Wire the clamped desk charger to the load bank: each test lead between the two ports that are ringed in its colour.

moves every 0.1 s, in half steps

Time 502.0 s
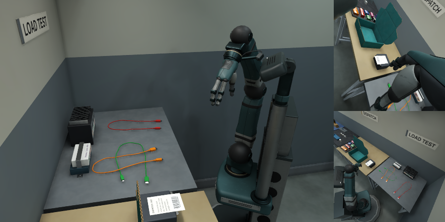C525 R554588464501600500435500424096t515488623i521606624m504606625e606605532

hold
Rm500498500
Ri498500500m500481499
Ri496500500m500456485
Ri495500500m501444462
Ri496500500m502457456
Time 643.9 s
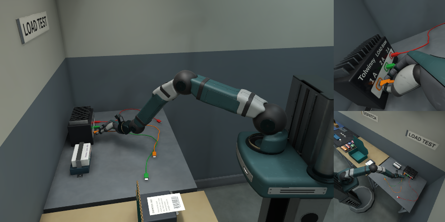C525 R411663532408535480482510598000t511536624i516557626m507545563e519581486

R494496497491502497500t507528488i506470485
R494496497489502497500
R493498496489502497500
R493504496489502497500
R493510496491502497500
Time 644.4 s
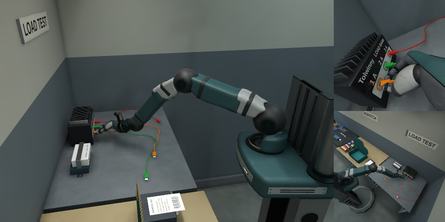C525 R411663532409535479485520597000t510536624i516557626m507545563e519580486

R493510496494500497500
hold
R493496496
R493492496
R493494496
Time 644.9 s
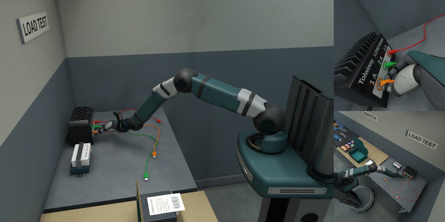C525 R411663532409536479486521597000t510537624i516557626m507545563e520579486

hold
R493504496
R494510494
hold
hold
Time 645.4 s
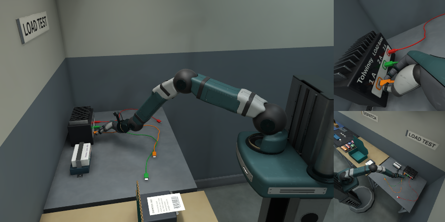C525 R411664532409536479486521597000t510537624i516557626m507545563e519580486

R493498496
R493492496
hold
hold
R493504496
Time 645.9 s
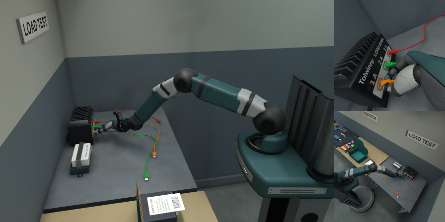C525 R410663532409536479486521597000t510537624i516557626m507545563e520579486

R493510496
hold
hold
R493500493
R493498493
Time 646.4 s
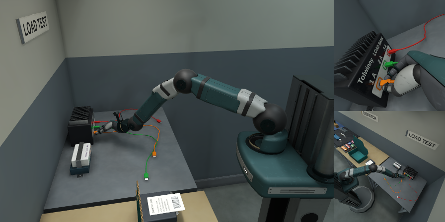C525 R410663532409535479486521597000t510537624i516557626m507545563e519580486

hold
hold
R493502496
hold
hold
R493498496
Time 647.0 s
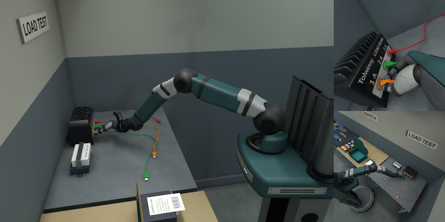C525 R410663532409536479486521597000t510537624i516557626m507545563e519580486

R491496494
hold
hold
R491506494
R491510494
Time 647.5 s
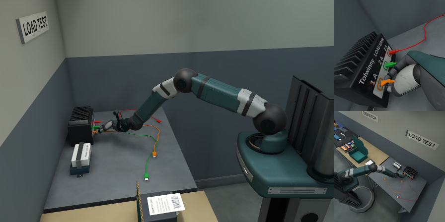C525 R410663532409536479486522597000t510537624i516557626m507545563e519579486

R491510494
R491506494
R491498494
R491492494
hold
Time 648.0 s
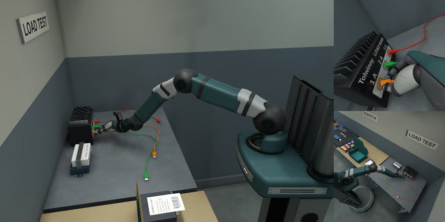C525 R410663532409536479486522597000t510537624i516557626m507545563e519579486

hold
R491504494
R491510494
R491510494
R491506494
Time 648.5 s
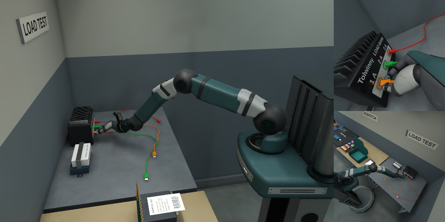C525 R410664532409535479486521597000t510537624i516557626m507545563e519580486

R491498494
R491494494
R491494494
R491498494
R491504494
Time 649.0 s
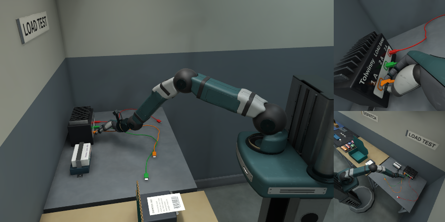C525 R410663532409536478486522597000t510537624i516557626m507545563e519579486

R491510494
R491510494
R491506494
R491498494
R491494494
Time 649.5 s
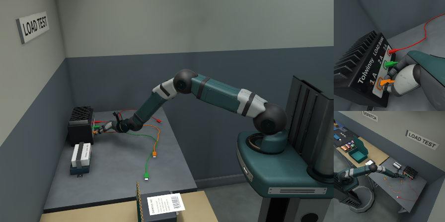C525 R410663532409535478486522597000t510537624i516557626m507545563e519580486

R491494494
R491498494
R491506494
R491510494
R491510494
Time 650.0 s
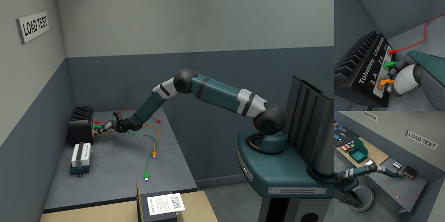C525 R410663532409536478486521597000t510537624i516557626m507545563e519580486

R491506494
R491502494
R491498494
hold
hold
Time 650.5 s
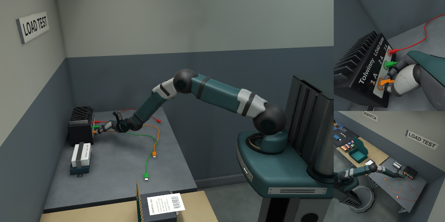C525 R410663532409535478485522597000t510537624i516557626m507545563e519580486

R491502494
hold
Rt508529487i506469484
R491500494t508530487i506468484
R491498494i506468483
hold
R490500493
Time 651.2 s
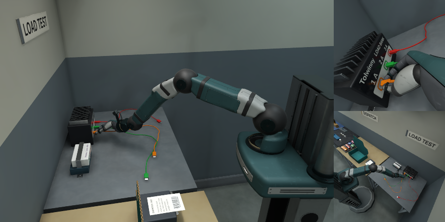C525 R410663531409536478486522597000t510537624i516557626m507545563e519580486

R489504494
R489508494
hold
hold
R490500493
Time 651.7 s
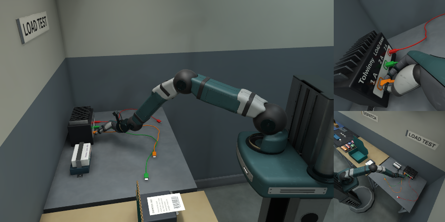C525 R410663531409535478485522597000t510537624i516557626m507545563e519580486

R490496493
hold
hold
R489504494
R489508494
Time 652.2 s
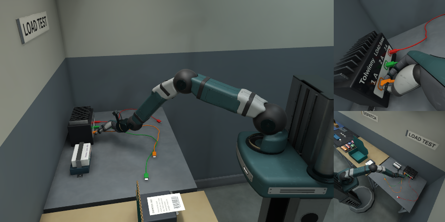C525 R410663531409536478485522597000t510537623i516557626m507545563e519580486

hold
hold
R489504494
R489502494
hold
hold
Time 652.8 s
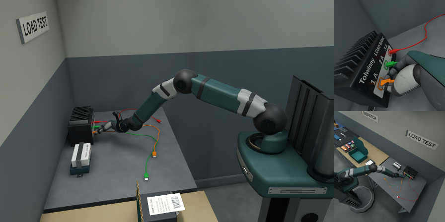C525 R410663531409535478485522597000t510537624i517557626m507545563e519580486

R490500493
R490498493
R489498494499500501500
hold
R490504493
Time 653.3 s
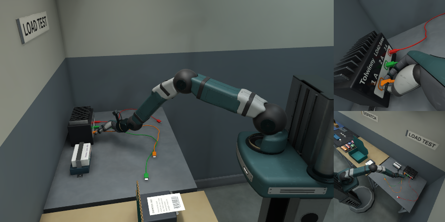C525 R410663531409535478486523596000t509537623i516557626m507545563e519580486

R490508493
hold
hold
R489502494
R489498494
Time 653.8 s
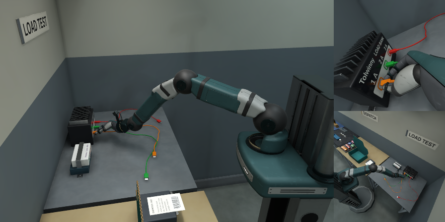C525 R410663531409535478486522596000t510537623i517557626m507545563e519580486

hold
hold
R489502494
R489506494
hold
R489506494
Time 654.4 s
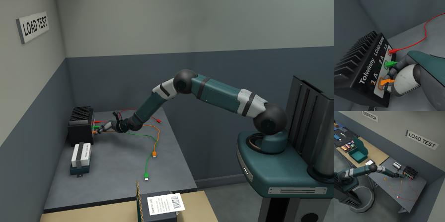C525 R410663531409535478486522596000t510537623i517557626m507545563e519580486

R489504494
R489502494
hold
hold
R489500494
R489498494
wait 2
R489504494
R489508494
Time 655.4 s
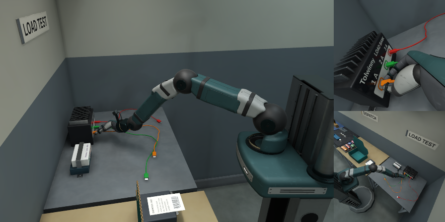C525 R410663531409535478486523596000t509537623i516557626m507545563e519580486

hold
hold
R487502493
R487498493
hold
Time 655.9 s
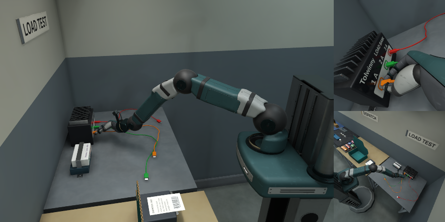C525 R410663531409535478486523596000t509537623i517557626m507545563e519580486

hold
R489504494
R489506494
R489508494
hold
R487504493
R487502493
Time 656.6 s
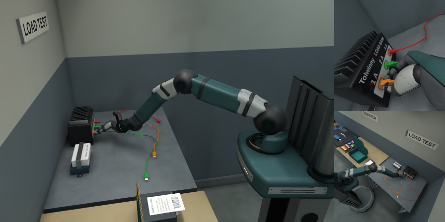C525 R410663531409535478486522596000t510537623i517557626m507545563e519580486

hold
hold
R496502496t508526489i505471486
R503502497503500500500t507512495i502485493m500500502
R504502496t506496500i500503498m499499507
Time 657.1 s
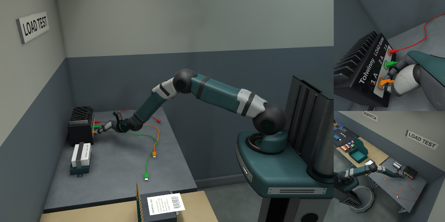C525 R410663531409535479485522597000t511536624i516558626m507544564e519580486

R504500496t505490501i499509499m499499510
R511490500t504490501i499510500
R523480505501502499500t502491501i498509500m500500505
R531464508t500497500i499503500
R533452510501502499500
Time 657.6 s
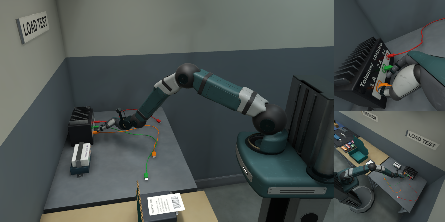C525 R415658532409536480487521597015t516526624i515568625m506543574e521574486

R530448507500502500500
R526454505500502500500i500499500
R514474503
R504490499
hold
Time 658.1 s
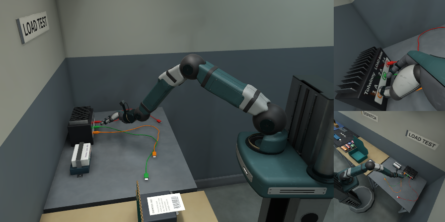C525 R419650533409536481488521597014t515526624i515567625m506543574e526565485

hold
R493510499508496494500
R487520499514490489500
R483526497518488487500
R484526496518488487500
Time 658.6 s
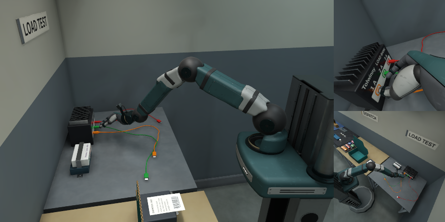C525 R417655532413544480483512598014t515526624i515567625m506543574e524568486

R484526496520488486500
R484526499520488486500
R483524497517490489500
R484524496511492491500
R484524496507494496500
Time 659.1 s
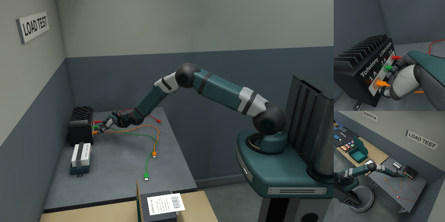C525 R413662532420556479474500597014t515526624i515567625m506543574e521574486

R484520496
R491512497
hold
R500500500
hold
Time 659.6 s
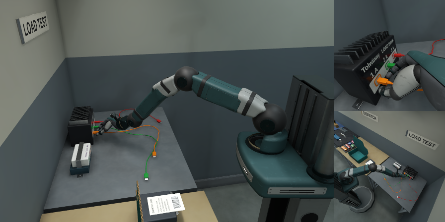C525 R411664531420556478474500596014t515526624i515567625m506543574e520577486

Rt500505500i500496500
hold
Ri500496500
Rt500504500i500496500
Rt500504500i501496500
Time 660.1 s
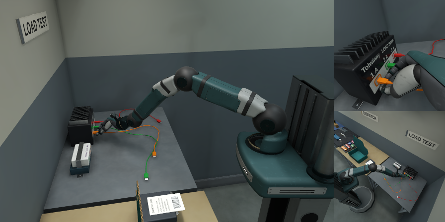C525 R411664531420556478474500596006t515532624i515562625m506543574e520577486

Ri501496500
Rt500504500i501496500
Rt500502500i500496500
Rt500504499i500496499
Rt501513495i502487495m500500497
Rt502522491i503479491
Rt502523490i504478490m500500497
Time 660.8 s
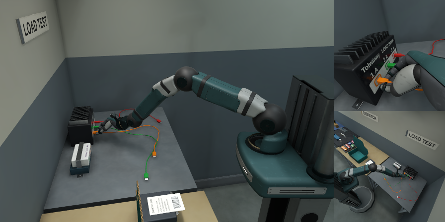C525 R411664531420556478474500596000t515536624i516558625m506544572e520577486

Rt502523491i504478490m500500497
Rm500500497
Ri503477490m500500497
Rm500500497
R500498497500500500500
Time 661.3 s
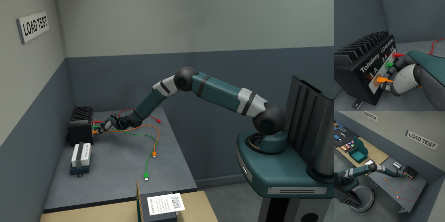C525 R411664532420556478474500597000t516537624i520559626m506544567e520577486

Rt502522491m500500497
hold
Ri500476489m500500497
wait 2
R497496497t503526488i502472486m500501499
R496494496t504527487i503471485
R494496494
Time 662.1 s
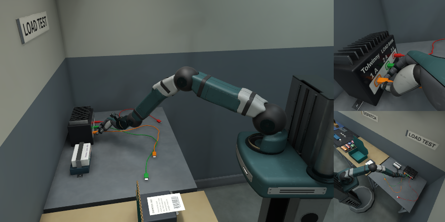C525 R411664531420556478474500596000t515537624i517559625m506544563e520577486

R494498494
R493502496
R491506494499500501500
hold
hold
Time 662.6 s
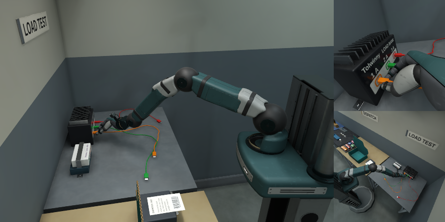C525 R411664531420555478474501597000t515537623i516559625m506545563e520578486

R493498496
R493496496
R493496496
hold
R493500496
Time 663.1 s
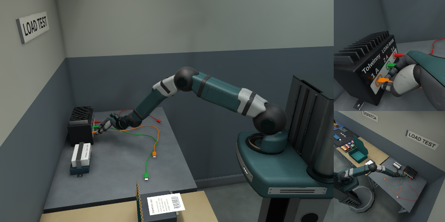C525 R411664531420555478474501597000t515537623i516558625m506545563e520578486

R490504496
hold
R491502494
hold
R491500494
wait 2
R499500496t503514495i502485494
